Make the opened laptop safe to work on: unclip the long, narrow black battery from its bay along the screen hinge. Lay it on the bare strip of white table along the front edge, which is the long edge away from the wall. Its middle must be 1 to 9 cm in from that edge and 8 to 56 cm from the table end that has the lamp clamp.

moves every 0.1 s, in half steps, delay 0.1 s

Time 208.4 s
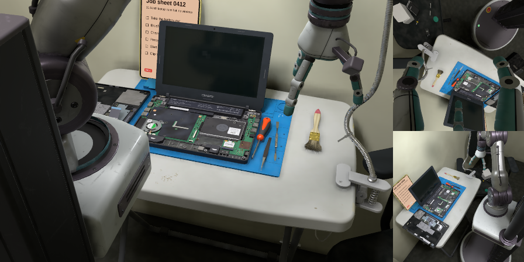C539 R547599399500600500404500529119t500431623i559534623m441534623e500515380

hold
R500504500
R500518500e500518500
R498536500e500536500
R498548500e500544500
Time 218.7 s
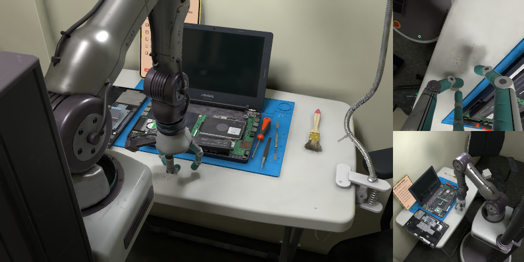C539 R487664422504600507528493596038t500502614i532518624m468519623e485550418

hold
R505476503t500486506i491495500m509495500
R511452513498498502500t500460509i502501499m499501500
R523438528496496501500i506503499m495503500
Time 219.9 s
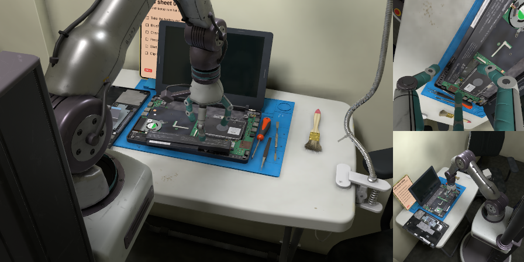C539 R504650443500600500522500598070t500458623i536521623m464521623e486546414

hold
hold
hold
hold
R500518498
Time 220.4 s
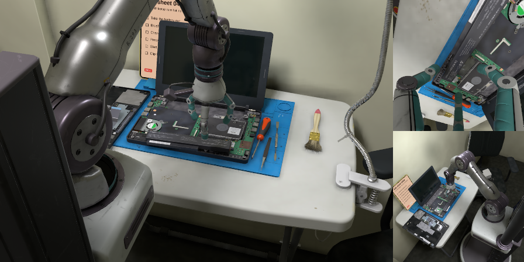C539 R504650445500600500521500598070t500458623i536521623m464521623e487548415

R500538498
R500542500
R500536500
R500528498
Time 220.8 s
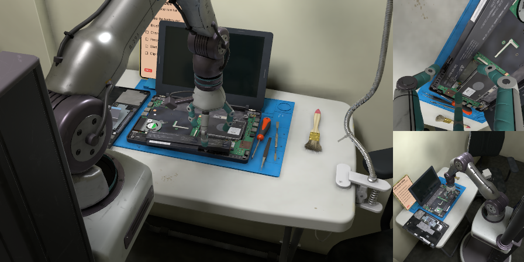C539 R504656445500600500521500598070t500458623i536521623m464521623e488552417

R501524496
R501518496
R499512496
R499506496
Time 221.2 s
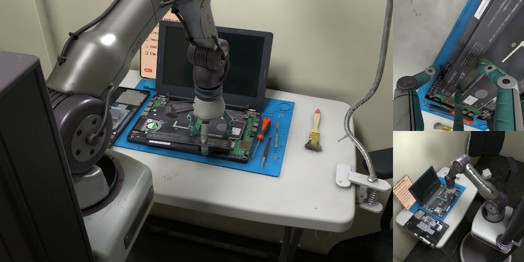C539 R504662444500600500521500598070t500458623i536521623m464521623e489557419

hold
hold
Rt500509500
Rt500519502
Rt500519501
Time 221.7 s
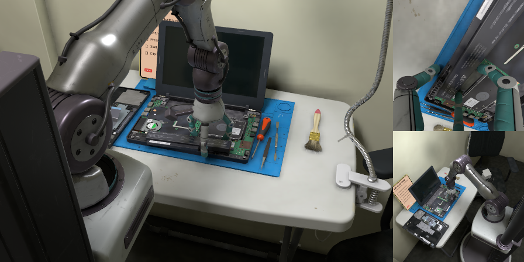C539 R504663444500600500521500598067t500463623i536521623m464521623e489557419

Rt500522497
Rt500524494
Rt500525492
R503500507502500498500t500526491
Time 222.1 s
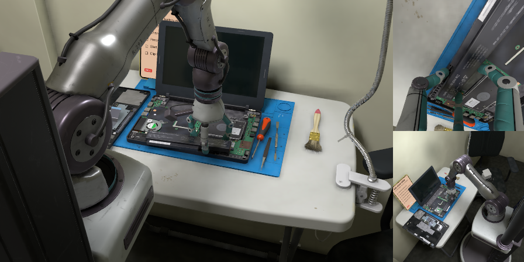C539 R504662443499600499521501598058t500476625i536521623m464521623e489557419

Rt500526489
R503500507t500527487
Rt500527486i498499500
Rm502499500
